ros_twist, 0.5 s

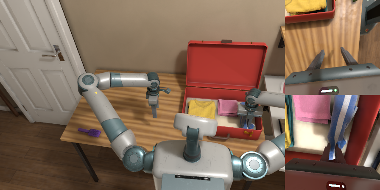R 499 -328 798, 0 0 -100, -8 -100 0, 19. L 494 208 912, 0 1 -100, -100 3 0, 70. Base. Camera -443 27 2050, 67 18 -72, 14 -98 -11

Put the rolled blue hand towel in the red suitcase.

right_twist: {linear: {x: 0.003, y: 0.017, z: 0.101}, angular: {x: 0.00, y: 0.00, z: 0.00}}
right_gripper: {position: 0.017}
left_twist: {linear: {x: 0.000, y: 0.000, z: 0.000}, angular: {x: 0.00, y: 0.00, z: 0.00}}
left_gripper: {position: 0.070}
cmd_vel: {linear: {x: 0.000, y: 0.000}, angular: {z: 0.000}}
